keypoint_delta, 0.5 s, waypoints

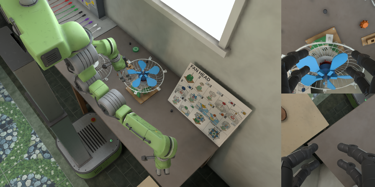R 94 1142 327, 0 100 1, -12 -1 99, 36, tips 19 -26 147, 18 26 146, -18 26 147, -18 -26 147. L -89 1140 867, 29 95 7, -23 0 97, 81, tips 18 52 147, 18 -45 146, -18 -45 146, -18 46 146. Base. Camera 1350, 0 84 54, 100 0 0

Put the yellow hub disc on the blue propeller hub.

R501500500500501495499501504t500500500i500500500m500500500r500501500 L396563463497507448441507513t500483487i500518485m500517485r500482485 B500500500
